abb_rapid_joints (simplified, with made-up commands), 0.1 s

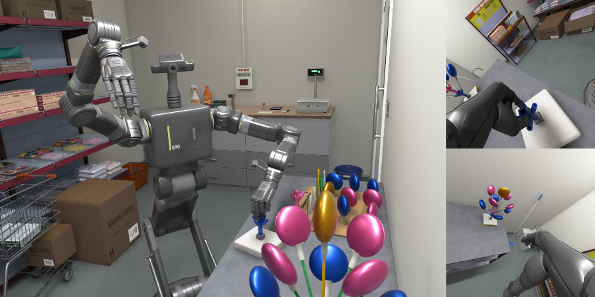R joints 126 40 -74 61 -98 102 -160, 520 -322 1408, -1 0 -100, 100 0 -1, 96, tips 15 -12 123, 21 106 124, 4 106 125, -13 107 122, -28 104 102. L joints 67 47 -76 99 89 -55 -25, 464 127 930, -1 0 -100, -34 94 0, 8, tips 17 -31 124, 16 -62 125, 7 -45 62, -11 -43 56, -22 -42 51. Torso joints 346. Base. Camera 1467 -533 1547, -85 44 -28, 47 88 -6
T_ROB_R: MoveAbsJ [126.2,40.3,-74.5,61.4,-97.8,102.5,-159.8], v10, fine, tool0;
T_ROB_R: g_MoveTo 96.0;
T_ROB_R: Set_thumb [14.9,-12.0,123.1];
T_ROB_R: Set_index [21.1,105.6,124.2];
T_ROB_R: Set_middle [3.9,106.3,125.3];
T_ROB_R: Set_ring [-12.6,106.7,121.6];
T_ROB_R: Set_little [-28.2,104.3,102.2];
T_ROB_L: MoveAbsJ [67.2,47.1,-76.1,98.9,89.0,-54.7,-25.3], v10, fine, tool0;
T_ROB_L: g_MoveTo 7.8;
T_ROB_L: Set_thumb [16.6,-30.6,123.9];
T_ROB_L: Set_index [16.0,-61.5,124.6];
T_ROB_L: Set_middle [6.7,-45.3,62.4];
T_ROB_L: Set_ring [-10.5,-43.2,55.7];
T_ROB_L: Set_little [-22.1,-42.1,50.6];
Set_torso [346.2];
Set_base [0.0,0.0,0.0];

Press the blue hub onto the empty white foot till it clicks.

T_ROB_R: MoveAbsJ [126.2,40.5,-74.4,61.7,-97.8,102.5,-159.7], v20, fine, tool0;
T_ROB_L: MoveAbsJ [67.3,47.1,-76.1,98.9,89.0,-54.8,-25.1], v20, fine, tool0;
T_ROB_L: g_MoveTo 0.0;
T_ROB_L: Set_thumb [18.2,-53.3,115.8];
T_ROB_L: Set_index [19.5,-41.1,116.2];
T_ROB_L: Set_middle [6.7,-45.4,62.4];
T_ROB_L: Set_ring [-10.7,-43.5,55.6];
T_ROB_L: Set_little [-21.7,-42.1,50.5];
Set_base [0.0,0.1,0.0];
